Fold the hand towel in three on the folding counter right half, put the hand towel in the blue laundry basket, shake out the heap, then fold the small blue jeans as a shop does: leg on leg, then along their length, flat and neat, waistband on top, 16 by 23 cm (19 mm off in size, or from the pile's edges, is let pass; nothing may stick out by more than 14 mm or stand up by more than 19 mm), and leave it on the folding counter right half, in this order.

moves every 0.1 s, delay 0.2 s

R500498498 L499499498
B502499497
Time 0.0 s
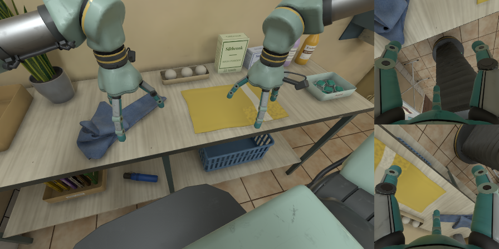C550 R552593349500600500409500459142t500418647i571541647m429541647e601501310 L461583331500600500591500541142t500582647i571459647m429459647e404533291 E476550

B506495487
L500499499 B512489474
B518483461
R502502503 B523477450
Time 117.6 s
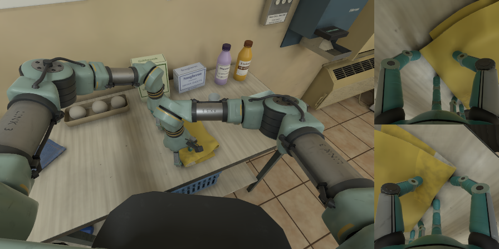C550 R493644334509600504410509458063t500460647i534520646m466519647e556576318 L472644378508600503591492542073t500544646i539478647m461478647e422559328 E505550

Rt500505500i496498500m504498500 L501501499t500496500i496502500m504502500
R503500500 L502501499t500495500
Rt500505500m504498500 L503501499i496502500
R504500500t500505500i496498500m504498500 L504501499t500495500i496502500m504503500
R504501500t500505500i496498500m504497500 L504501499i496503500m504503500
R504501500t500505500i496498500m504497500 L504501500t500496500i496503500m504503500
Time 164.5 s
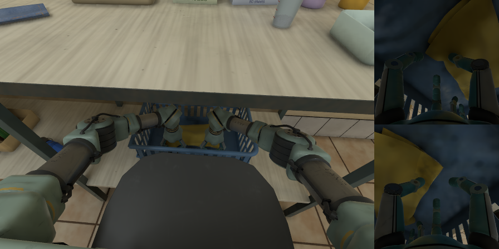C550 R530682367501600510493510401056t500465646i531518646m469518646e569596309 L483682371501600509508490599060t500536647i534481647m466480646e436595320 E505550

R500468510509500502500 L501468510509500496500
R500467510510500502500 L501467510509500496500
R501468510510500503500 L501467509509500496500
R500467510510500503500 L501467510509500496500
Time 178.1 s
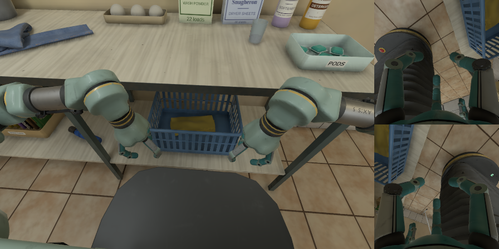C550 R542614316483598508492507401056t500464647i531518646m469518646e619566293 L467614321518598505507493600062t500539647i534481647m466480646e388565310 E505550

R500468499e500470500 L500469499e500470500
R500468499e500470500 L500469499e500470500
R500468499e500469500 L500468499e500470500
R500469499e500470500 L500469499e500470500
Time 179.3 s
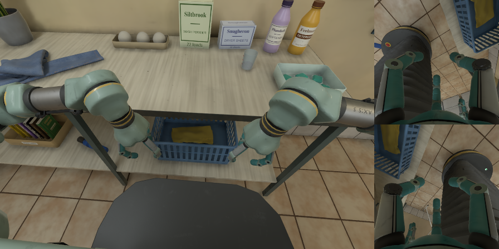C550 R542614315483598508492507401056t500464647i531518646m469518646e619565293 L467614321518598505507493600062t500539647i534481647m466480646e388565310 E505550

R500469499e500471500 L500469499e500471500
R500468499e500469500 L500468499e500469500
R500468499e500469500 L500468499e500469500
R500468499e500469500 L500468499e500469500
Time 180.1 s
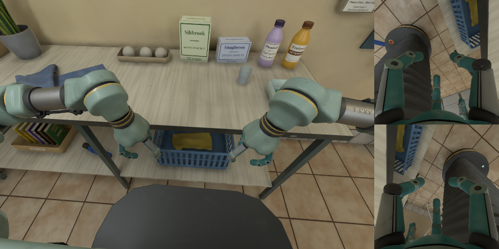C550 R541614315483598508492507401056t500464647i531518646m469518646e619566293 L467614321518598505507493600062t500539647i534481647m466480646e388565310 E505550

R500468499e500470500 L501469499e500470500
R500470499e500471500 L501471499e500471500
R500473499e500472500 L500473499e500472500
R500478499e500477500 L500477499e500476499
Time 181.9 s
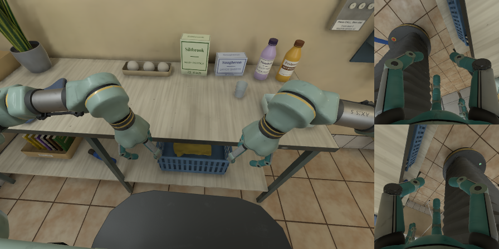C550 R541616316483598508492507401056t500464647i531518646m469518646e617565293 L466615321517598506507493600062t500539647i534481647m466480646e386565310 E505550

B510540501
B511546500
B513551500
B514556501
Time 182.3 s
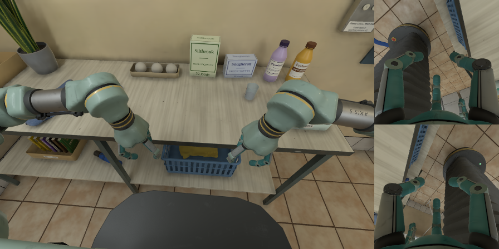C550 R541616316483598508492507401056t500464647i531518646m469518646e618565293 L466616321517598505507493600062t500539647i534481647m466480646e387565310 E505550

B515560501
B516564501
R498498499 B517567501
B517569501
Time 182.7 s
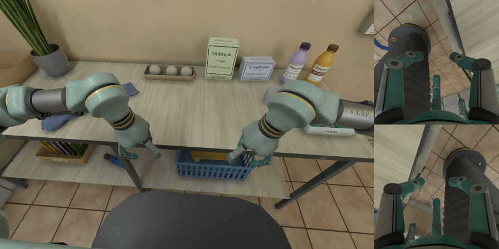C550 R541616316483598508492507401056t500464647i531518646m469518646e618565293 L467615321517598505507493600062t500539647i534481647m466480646e387565310 E505550

B517571501
B518572501
B518573502
B518572501
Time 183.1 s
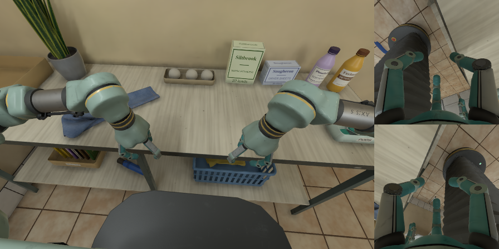C550 R541615315483598508492507401056t500464647i531518646m469518646e618565293 L467615321518598505507493600062t500539647i534481647m466480646e387565310 E505550

L500499499 B518571501
B517569501
B516566501
B516563501
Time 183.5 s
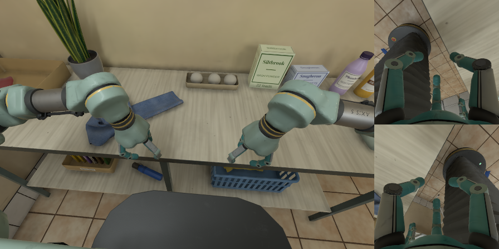C550 R542615315483598508492507401056t500464647i531518646m469518646e619565293 L467615321518598505507493600062t500539647i534481647m466480646e388565310 E505550

B515559501
B514555501
B512549501
B511544501
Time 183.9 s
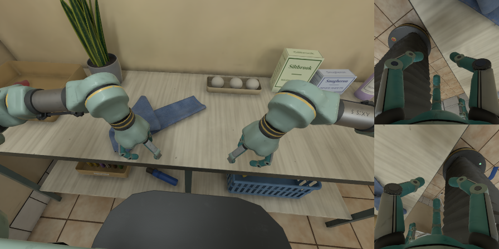C550 R542615315484598508492507401056t500464647i531518646m469518646e619565293 L467615321518598505507493600062t500539647i534481647m466480646e388565310 E505550

B509538500
B508531500
B506524500
B505518501
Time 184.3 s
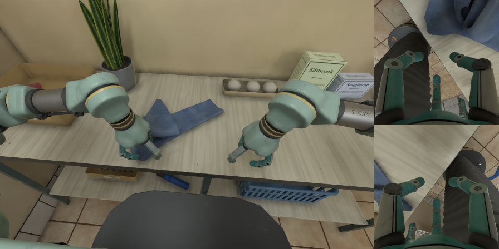C550 R542615315484598508492507401056t500464647i531518646m469518646e620565292 L468616320518598505507493600062t500539647i534481647m466480646e389565310 E505550

B503511500
hold
hold
hold
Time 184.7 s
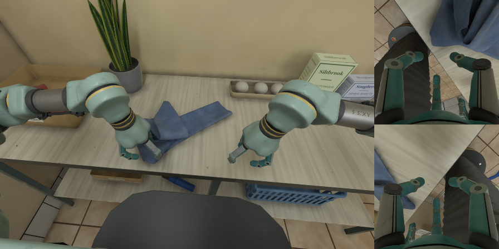C550 R542615315484598508492507401056t500464647i531518646m469518646e620565292 L468615320518598505507493600062t500539647i534481647m466480646e389565310 E505550

hold
hold
hold
R495498512500499499500 L498497511501500501500
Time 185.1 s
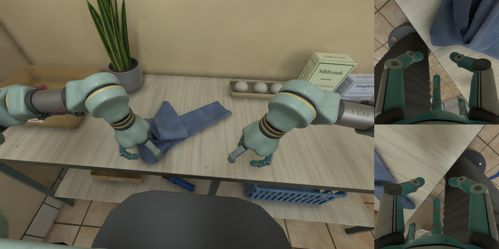C550 R541615315483598508492507401056t500464647i531518646m469518646e618565293 L467615321517598506507493600062t500539647i534481647m466480646e387565310 E505550

R493497525501498498500 L498494523501500502500
R490496536501498497500 L497491533501500503500
R489495541502498496500 L497491537501500503500
R488495542502498496500 L496491538502500503500
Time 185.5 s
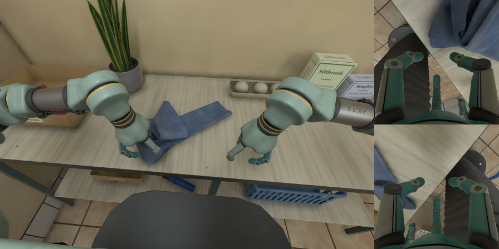C550 R541615318484598508493507400056t500464647i531518646m469518646e617565295 L467615324517598506507493600062t500539647i534481647m466480646e388564310 E505550

R488495542502497496500 L496491538502500503500
R488495541502497497500 L496490537502500503500
R489495541502497497500 L496490537502500503500
R489495541502498497500 L496490537502500503500
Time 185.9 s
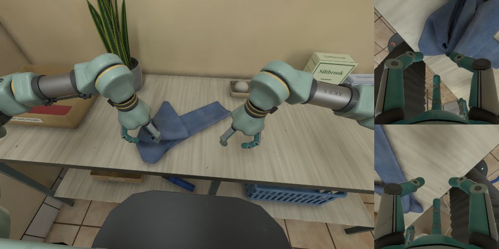C550 R537614332488599509496508400056t500464647i531518646m469518646e610562301 L466613336514599507507492599062t500539647i534481647m466480646e390561312 E505550

R489495541502498496500 L497490537502500503500
R488495541502498496500 L497490538502500503500
R488495541502497496500 L497490538502500503500
R489495541502497496500 L497491538502500503500
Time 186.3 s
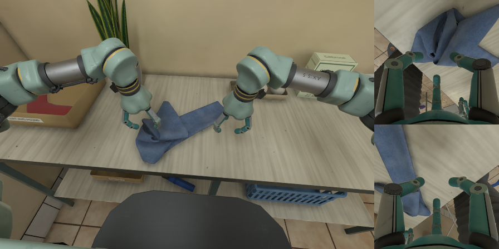C550 R534613345491599510499510400056t500464647i531518646m469518646e601558308 L464610348510599508507491599062t500539647i534481647m466480646e394557315 E505550

R489495542502497497500 L496490537503500503500
R489495541502497497500 L497490537503500503500
R488495541502498497500 L496490537503500503500
R488495541502498496500 L497491537502500503500
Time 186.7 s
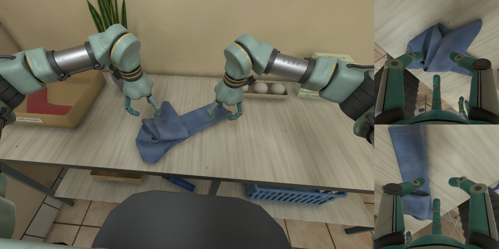C550 R530612359495599511503511401056t500464647i531518646m469518646e592555313 L463607360507599510508490599062t500539647i534481647m466480646e399554318 E505550

R489495541502498496500 L497490538502500503500
R489495541502497496500 L497490538502500503500
R490495539502497497500 L497491535502500503500
R492496527502498498500 L498492525
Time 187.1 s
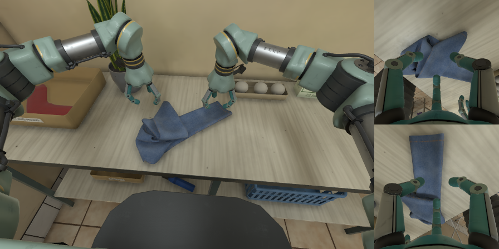C550 R526611372499599512506512401056t500464647i531518646m469518646e579552318 L462605373504599512508488599062t500539647i534481647m466480646e404550321 E505550

R496497514
L500497504
hold
hold
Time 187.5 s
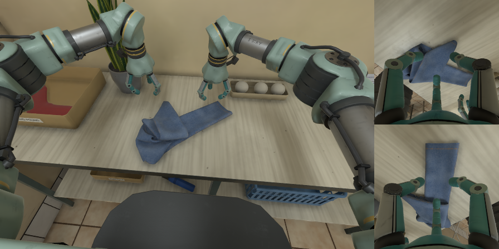C551 R524610383501599513509513401056t500464647i531518646m469518646e568551320 L461603382502599513509487599062t500539647i534481647m466480646e410548323 E505550

hold
hold
hold
R502499498
hold
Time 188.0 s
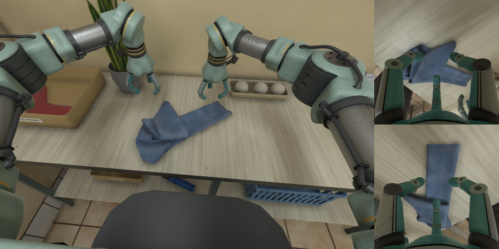C550 R524610383501599514509514401056t500464647i531518646m469518646e568550320 L461603383502599514509486599062t500539647i534481647m466480646e410548324 E505550

hold
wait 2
B503500500
B512500500
B522500500
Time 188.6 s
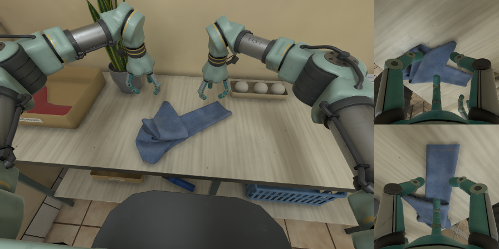C550 R524610383501599514509514401056t500464647i531518646m469518646e568551320 L461603383502599514509486599062t500539647i534481647m466480646e410548324 E505550

B528500500
B527500500
B519500500
hold
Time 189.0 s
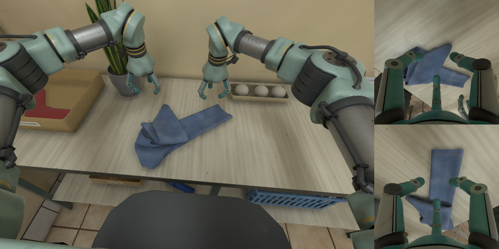C550 R524610384501599514509514401056t500464647i531518646m469518646e568551322 L461602384502599514509486599062t500539647i534481647m466480646e411548326 E505550

hold
hold
hold
hold
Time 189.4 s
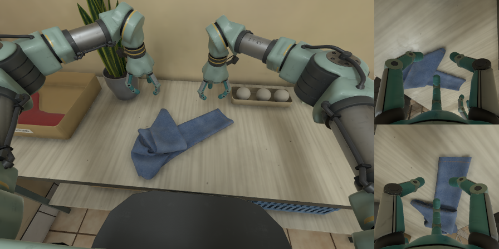C551 R524610382501599514509513401056t500464647i531518646m469518646e569550318 L461603381502599513508487599062t500539647i534481647m466480646e409547321 E505550

hold
hold
hold
hold
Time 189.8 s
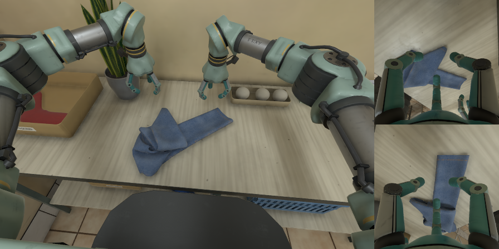C550 R524610384501599514509514401056t500464647i531518646m469518646e568551320 L461603383502599514509486599062t500539647i534481647m466480646e411548324 E505550

hold
hold
hold
hold
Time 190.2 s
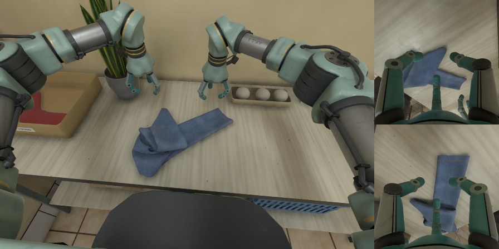C550 R524610383501599514509514401056t500464647i531518646m469518646e568550320 L461602382502599514509486599062t500539647i534481647m466480646e410548324 E505550

R503502499500492499500t500498500i502501500m498501500 L502502499t500501500i501499500m499500500
R505504497499484499500 L504505499499500500500
R507506497499478498500 L505507499
R507507497499475498500 L506509500
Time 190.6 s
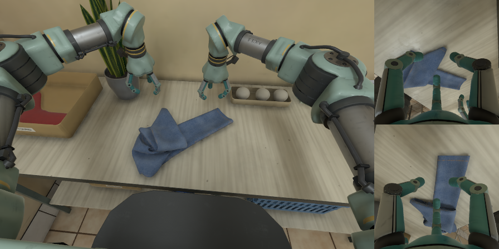C551 R524610383501599514510514401056t500464647i531518646m468518646e568551320 L461603383502599514509486599062t500539647i534481647m466480646e410548324 E505550

R507508498499475498500 L506509500499500500500
R508509498498475498500 L506509500
R507509498498475498500 L506509500499500501500
R507508497498474498500 L506509500499500501500
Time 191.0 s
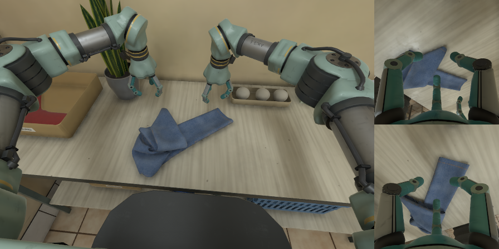C550 R526613383500599513535512407060t500462647i533519646m467519646e570551320 L462606383502599512509487599063t500539647i534480647m465481646e412550325 E505550

R507508497499474498500 L506509500
R507508497499474498500 L506509500499500500500
R507508497499475498500 L506509500499500500500
R507508497498475498500 L506509500498500500500
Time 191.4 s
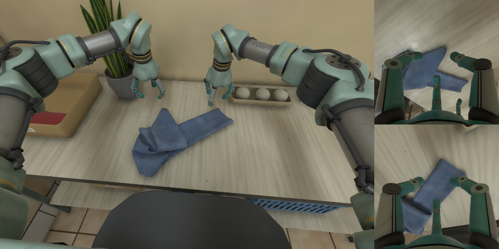C550 R528616383499599510560509420060t500462647i533519646m467519646e571552319 L464609383501599511509489599063t500539647i534480647m465481646e414551325 E505550

R507508497498475498500 L506509500
R507508498499475497500 L506509500
R506508498499474498500 L506509500499500500500
R506508498499474498500 L506509500499500500500
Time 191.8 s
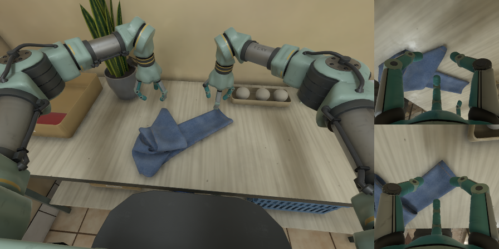C550 R530619382499600508580506440060t500462647i533519646m467519646e571553319 L466612384501600509509491599063t500539647i534480647m465481646e417553326 E505550

R507508497498474498500 L506509500
R507508497498475498500 L506509500499500500500
R507508497499475497500 L506509500499500500500
R506508497499475497500 L506509500
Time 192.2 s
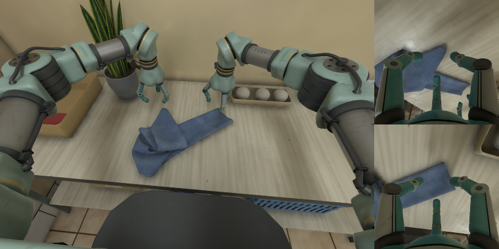C550 R532622382499600506594503465060t500462647i533519646m467519646e571553319 L467616384501600508509492599063t500539647i534480647m465481646e419555327 E505550

R506508497499475498500 L506509500499500500500
R506508498498475498500 L506510499498500501500
R507508498498474498500 L505509499
R507508498498474498500 L505509500
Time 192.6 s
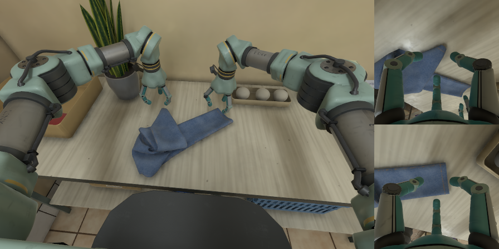C550 R534625382501600505600500492060t500462647i533519646m467519646e571554319 L469619385501600507509493599063t500539647i534480647m465481646e422557328 E505550

R506508497499474498500 L505509500499500500500
R506508497499475498500 L506509500499500500500
R507508497499475498500 L506509500
R507508497499476498500 L505509500499500500500
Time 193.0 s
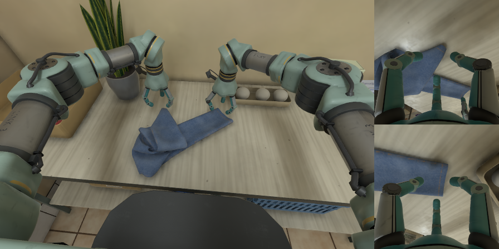C550 R536628381501600503598498521060t500462647i533519646m467519646e570555319 L471623385500600505509495599063t500539647i534480647m465481646e425559328 E505550

R505506497499482498500 L504506499
hold
R501500498
hold
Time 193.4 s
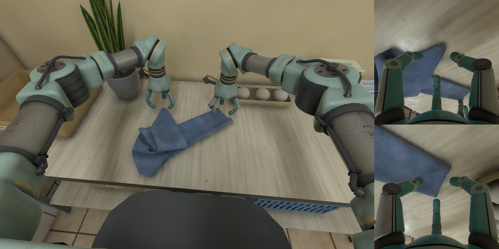C550 R538631381503600502589496546060t500462647i533519646m467519646e570556319 L472626386500600503509497600063t500539647i534480647m465481646e427560329 E505550

hold
hold
hold
hold
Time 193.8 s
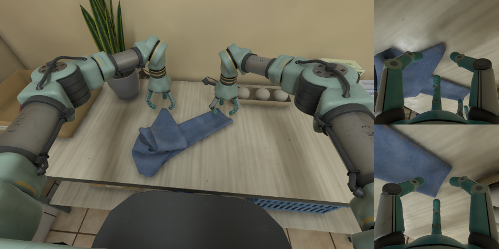C550 R538631381504600502587496549060t500462647i533519646m467519646e570556319 L473626386500600503509497600063t500539647i534480647m465481646e428561329 E505550

R500498497
L499498498
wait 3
R501502498 L501505498
R501506499 L501511498
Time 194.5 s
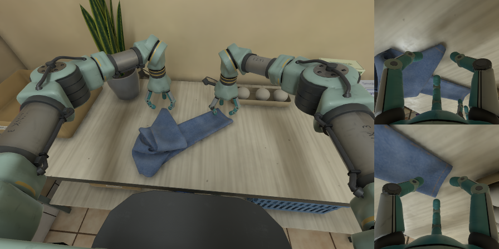C550 R538631381504600502587496549060t500462647i533519646m467519646e570556319 L472626385500600503509496600063t500539647i534480647m465481646e427561329 E505550

R502510499 L501517498
R502512499 L500519499
R502512499 L500520499
R502511499 L500519499
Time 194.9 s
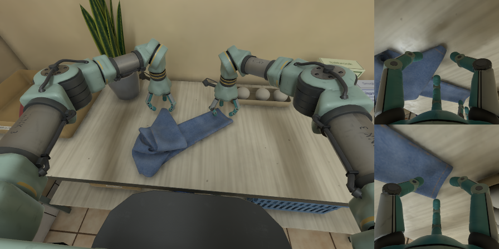C550 R538634381504600502587496548060t500462647i533519646m467519646e570557319 L473630385500600503509497600063t500539647i534480647m465481646e428562328 E505550

R501510498 L500516498
R501508498 L500513498
R500507498 L501510498
R500506498 L501509498
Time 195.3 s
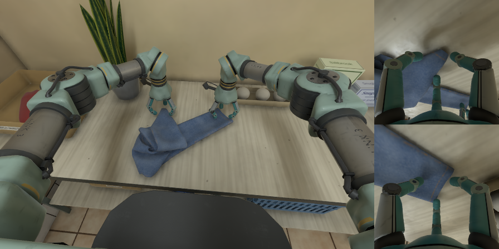C550 R538638381504600502587496549060t500462647i533519646m467519646e569560319 L472636386500600503509497600063t500539647i534480647m465480646e429566328 E505550

R500506498 L501510498
R501506498 L500509499
L500506499
hold
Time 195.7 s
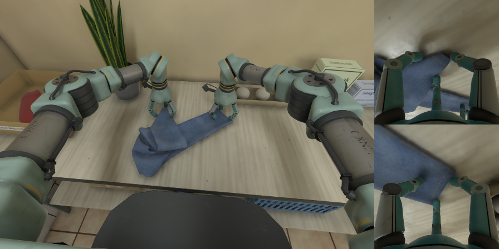C550 R538640382504600502587496549060t500462647i533519646m467519646e568562319 L473640386500600503509497600063t500539647i534480647m465480646e430569328 E505550

R500502498 Lm500500501
hold
hold
hold
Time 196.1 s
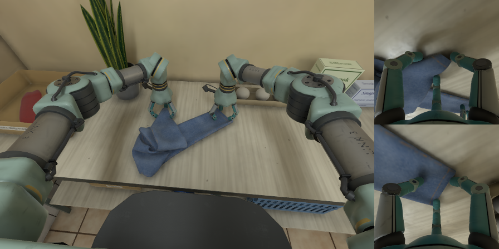C550 R538641382503600502587496549060t500462646i533519646m467519646e568563320 L473641386501600503509497600063t500539647i534480647m466480646e430569328 E505550

R500501497t500505500i497498500m504498500 Lt500495500i495503500m504502501
R499501497
R499501497i497498500 L499501498t500495500
R499501497t500504500i497498500m504498500 Lt500495500i495503500m504503500
R499501497t500504500i497498500m504498500 L498502498t500495500i495503500m504503500
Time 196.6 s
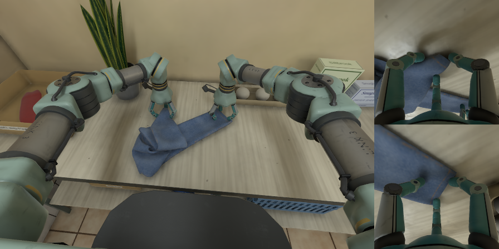C550 R538641382503600502587496549054t500465646i531518646m469518646e568563320 L473641386501600503509497600057t500535647i531482647m467481647e430569328 E505550

R498501497t500504500i497498500 Lt500495500i495503500m505503500
Rt500504500i497498500m504498500 Lt500495500i495503500
R499501497t500504500i497498500m504497500 Lt500495500i495503500m504502500
R499501497t500504500i497498500 Lt500495500i495503500m504502500
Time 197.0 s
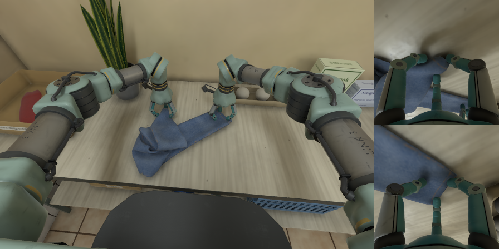C550 R537641381503600502587496549047t500468646i528516646m473516646e568563320 L473641386501600503509497600047t500530647i526485647m470483646e430569328 E505550

R499501497t500504500i497498500m504497500 Lt500495500i495503500m504502500
R499501497t500504500i497498500m504498500 Lt500495500i495503500
R499501497t500504500i497498500m504498500 L498501498t500495500i495503500m504502501
R498501497t500504500i497498500m504498500 Lt500494500i495503500
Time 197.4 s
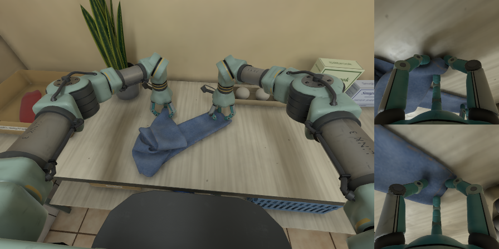C550 R536641381503600502587496549039t500472646i524514646m477513646e568562320 L473641386501600503509497600037t500524647i521488647m472484646e430570328 E505550

Rt500504500i497498500m504497500 Lt500494500i495503500m504502501
R498501497t500504500i497498500m504497500 L499502498t500494500i494503499m505502500
R499501497t500504500i497498500m504497500 L499502498t500494500i494503499m505502500
R498501497t500504500i497498500m504497500 Lt500494500i494503500m505503500
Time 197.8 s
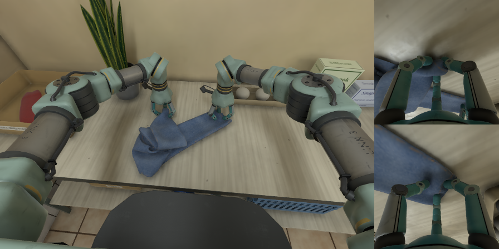C550 R536641380503600502587496549031t500476646i521512646m481511647e568562320 L473641386501600503509497600027t500517647i516491647m475486647e430569328 E505550

R499501497t500504500i497498500m504497500 Lt500494500i495503500m505502500
R499501497t500504500i496498500m504497500 Lt500494500i495503500m504502500
R499501497t500505500i496498500m504497500 Lt500494499i494504499m504502500
Ri496498500m505497500 Lt500494499i494503499m504502500
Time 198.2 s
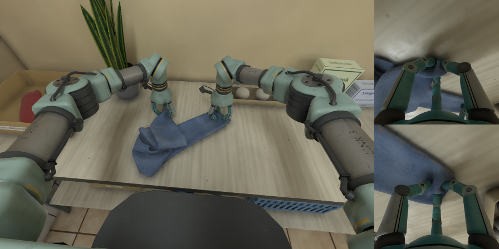C550 R535641380503600502587496549023t500479646i518510646m485509647e568562320 L473641386501600503509497600015t500511647i510494647m479488646e430569328 E505550

R500501498t500505500i496498500m505497500 Lt500493499i494504499
Rt500505500i496497500m505497500 Li497502499m504502500
Rt500505500i496497500m505497500 Lt500498498i498502498m504502500
Rt500505500i496497500m505497500 Lt500498498
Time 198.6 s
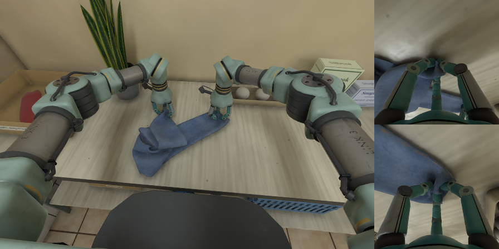C550 R534641380503600502587496549013t500483647i514508647m490506647e568562320 L473641386501600504509496600009t500507648i508495649m482489646e430570328 E505550

Rt500506500i496497500m505497500 Lm504503500
Rt500501499i495497500m506496499 Lt500497499i496503498m501501500
Ri494497499m502498498 Lt500486492i483511488m514508492
Ri493497499m502498498 Lt500475484i470518475m526515481
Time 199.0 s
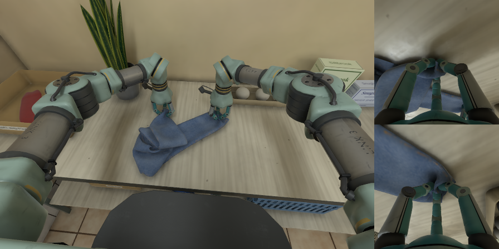C550 R534640380503600502587496549007t500487648i511506648m493504648e568562320 L473641386501600504509496600008t500508648i508494648m484491647e430570328 E505550

Ri492497498 Lt500469477i463522464m534519472
Rt500506497i491496495m509495495 Lm530517475
Rt500517491i477488483m523487483 L499500497
Rt500527483i467482469m535481469 Li465522466
Rt500529481i463481465m537480464
